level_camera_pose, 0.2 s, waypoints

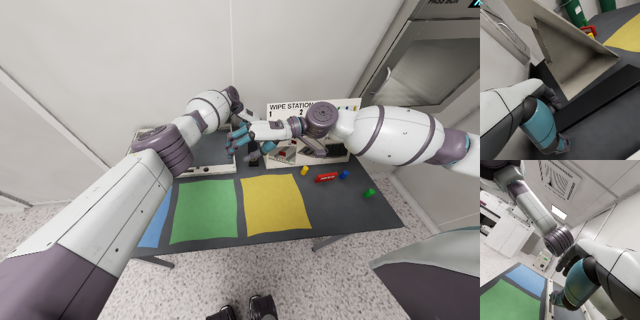R 0 389 330, -63 77 -7, -77 -64 -8, 44, tips 21 26 153, 33 91 155, 9 90 155. L 61 621 679, 0 100 7, -100 1 -1, 62, tips 21 -17 153, 30 -99 154, 6 -99 154. Base. Head -15 52. Camera 643, 0 78 62, 100 0 0
R500597332437577493423436492044t500500500i500500500m500500500 L515655420500600507400501499062t500500500i500500500m500500500 B500500500 E500500

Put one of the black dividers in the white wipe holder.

R500597333437577494423437492044 L515656420500600507400500498063i501500500m500499500 E502500
